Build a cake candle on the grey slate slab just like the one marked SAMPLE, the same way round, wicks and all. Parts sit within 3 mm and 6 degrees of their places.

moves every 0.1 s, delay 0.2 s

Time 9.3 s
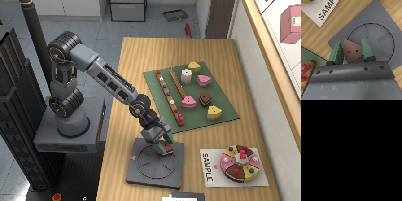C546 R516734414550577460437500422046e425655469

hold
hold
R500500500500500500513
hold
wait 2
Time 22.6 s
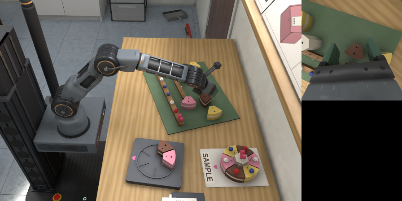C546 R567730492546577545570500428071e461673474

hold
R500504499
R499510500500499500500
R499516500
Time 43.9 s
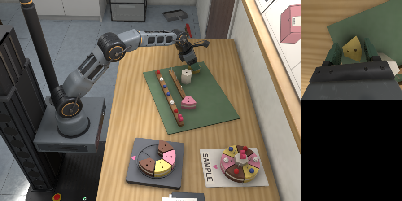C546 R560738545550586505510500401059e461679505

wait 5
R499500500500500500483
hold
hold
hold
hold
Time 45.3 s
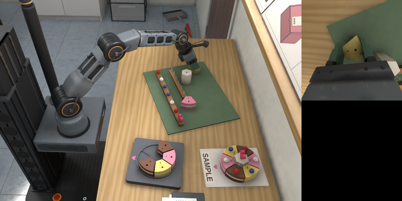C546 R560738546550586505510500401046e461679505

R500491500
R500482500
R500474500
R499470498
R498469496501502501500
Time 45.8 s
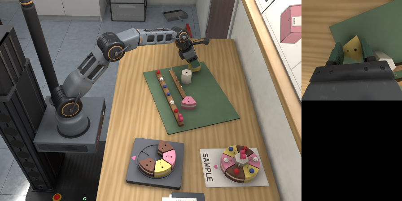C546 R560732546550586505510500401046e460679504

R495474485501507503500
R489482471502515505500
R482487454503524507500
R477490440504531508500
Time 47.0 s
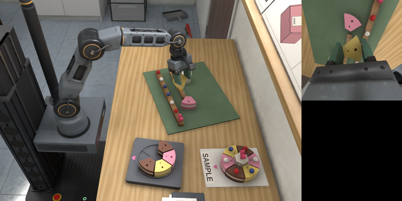C546 R536716488518596477416503446046e445662485

R466502435497544504500
R466503436495545504500
R467505437494545505500
R468506438494545505500
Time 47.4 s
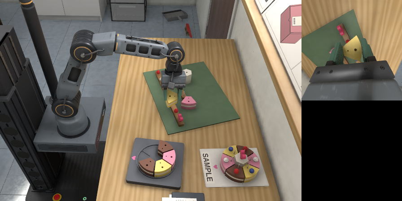C546 R522717461495595470400497506046e440659478

R468507438493546505500
R469508441491545505500
R472508446491541505500
R477508454492535505500
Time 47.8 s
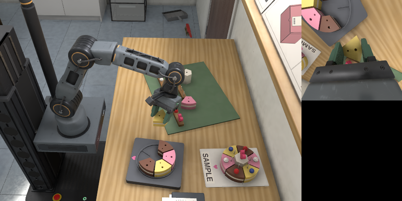C546 R508719436470592473425494566046e441660470

R484507467494525504500
R491505481496514502500
R495502492498507501500
R499500497
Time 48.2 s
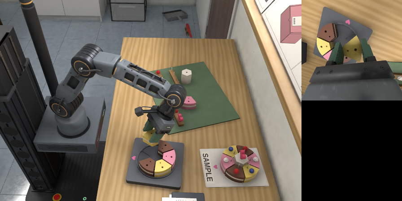C546 R500722419454587481461499592046e445663462

hold
R500500500
hold
hold
hold
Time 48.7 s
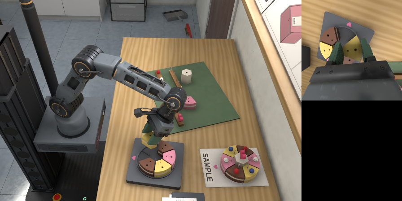C546 R499722418453587482464500593046e446664461

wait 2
R501501499
hold
R502503498499500500500
R502505498
R501512499
R500517500
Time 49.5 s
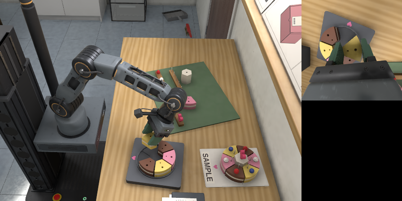C546 R499723417453586482464500593046e446664461

R500519500
R500518500
R500515500
R500511500
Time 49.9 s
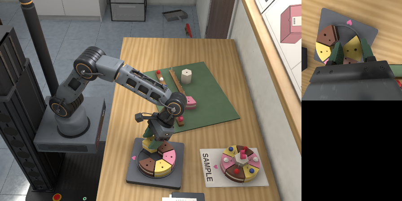C546 R500730417453586481464501593046e448666460

R500506501
R499502501
R500501501
hold
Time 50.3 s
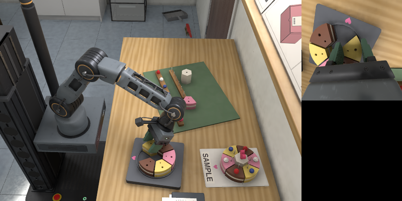C546 R500734417453586481464500593046e449666459

hold
R500500500500500500513
hold
hold
hold
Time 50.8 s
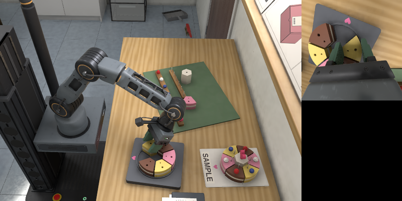C546 R500735417453586481464500593046e449666460

hold
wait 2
R500495500
R500489500
R500484500
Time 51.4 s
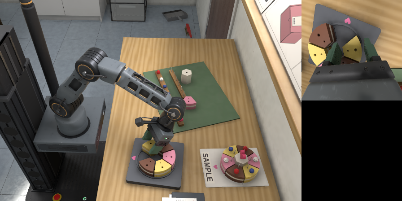C546 R499735417453586481464500593059e449666460

R501483501501498499500
R504486505502492498500
R508491510503485496500
R514496516504475493500
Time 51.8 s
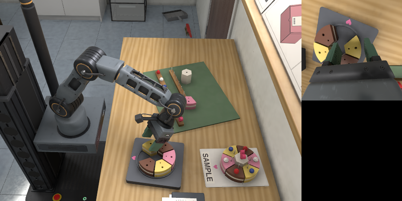C546 R500729417454587481463500593059e447665460

R520497522505467491500
R524497527505460490500
R526497529504458490500
R526498529502457491500
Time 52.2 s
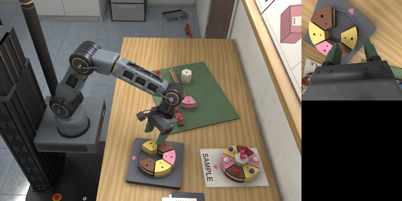C546 R505726424469591473435500576059e443662465

R527498530500457492500
R527499532499457492500
R527499533498458492500
R527499533496458492500
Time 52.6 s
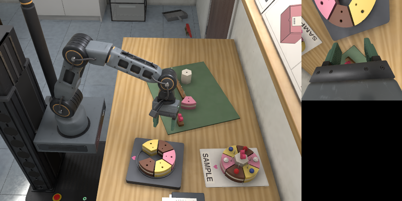C546 R516725436500594467403508524059e436658471

R528500535494458492500
R527501536492459493500
R527501537490460492500
R526502537489461492500
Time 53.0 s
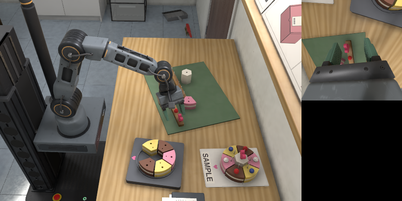C546 R528725450529591470408518464059e432656474

R525503538488461492500
R525504539487463491500
R523505539486464490500
R520505534487469491500
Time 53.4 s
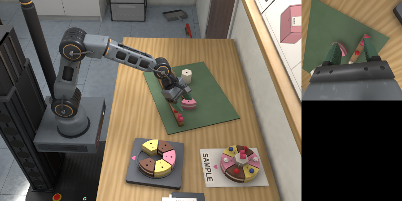C546 R539726465553583481445516418059e432656477

R515505526489476493500
R510504517493485495500
R505502509497492497500
hold
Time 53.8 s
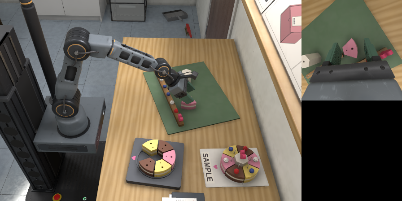C546 R547728480568573493487503401059e435657479

hold
R500500500500500500500
hold
hold
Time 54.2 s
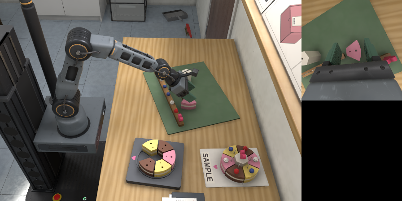C546 R548728482571571496495500400059e436657479

R500504500
R500509500
R500516501
R501519501
R500517501500500501500
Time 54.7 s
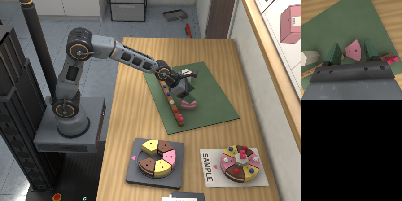C546 R548731482571571496495500400059e436658479

R500512500
R500506500
hold
hold
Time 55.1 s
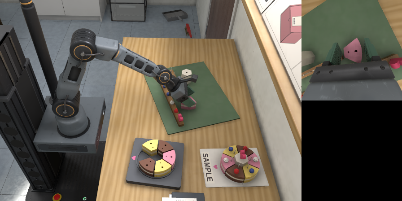C546 R548737483570571497495500400059e440659479

hold
R500500500500500500483
hold
hold
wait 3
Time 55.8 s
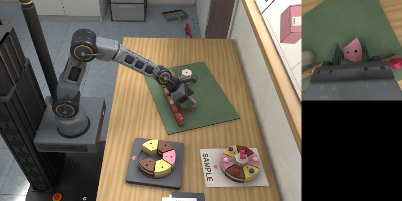C546 R548737483570571497495500400056e440659479

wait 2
R500497500500500500495
R500491500
R500483500
R499477500
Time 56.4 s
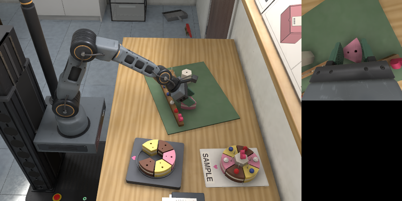C546 R548737483570571496495500400046e440659479

R497476496500502500500
R493478489501505501500
R485482476503512503500
R476484461504520504500
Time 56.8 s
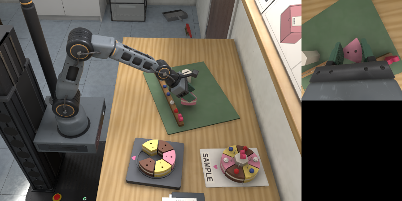C546 R548729482570571496494500400046e436658479

R467485447505528505500
R461487438505533505500
R457489434503538504500
R454492433501541504500
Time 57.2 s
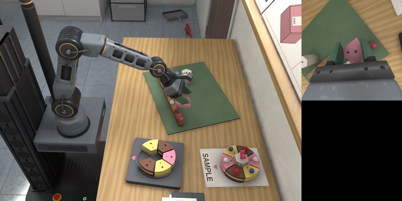C546 R539722467564575482468505405046e427655477

R453495433500543503500
R453499434498543502500
R453502434496544502500
R454505437494543502500
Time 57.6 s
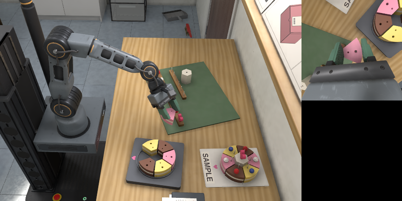C546 R520718440542579455423505437046e419653476

R458507443492540502500
R464507453492534502500
R474506467493525501500
R485504481495515501500
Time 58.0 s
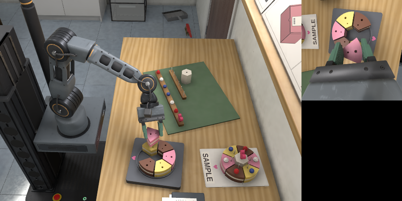C546 R502719415507576435400501491046e422654473

R494502492
R498501497499502500500
R499500499500501500500
hold
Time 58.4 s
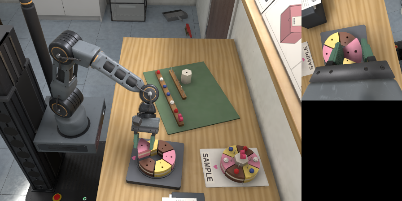C546 R494721406489571430401500515046e426655470

hold
hold
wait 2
R500503500
R501507500499499500500
